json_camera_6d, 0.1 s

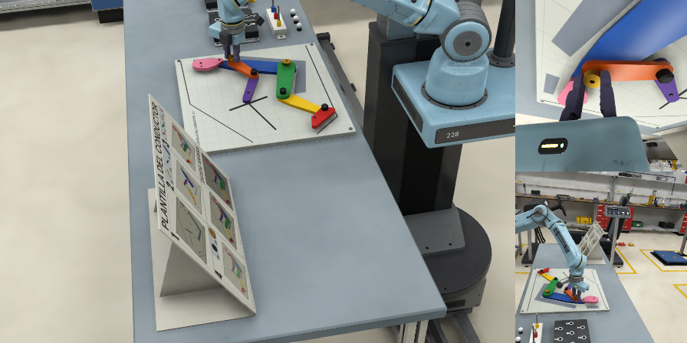R -65 -331 1998, 5 77 64, 78 38 -51, 23. Base. Camera 1061, -5 -77 -64
{"arm": {"position": [-0.065, -0.331, 1.998], "rotation": [0.630, -0.519, 0.578, 0.775, 0.376, -0.508], "gripper": 0.023}, "base": [0.000, 0.000, 0.000]}

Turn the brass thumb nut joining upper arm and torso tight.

{"arm": {"position": [-0.069, -0.328, 1.995], "rotation": [0.926, -0.274, 0.259, 0.374, 0.579, -0.724], "gripper": 0.000}, "base": [0.000, 0.000, 0.001]}
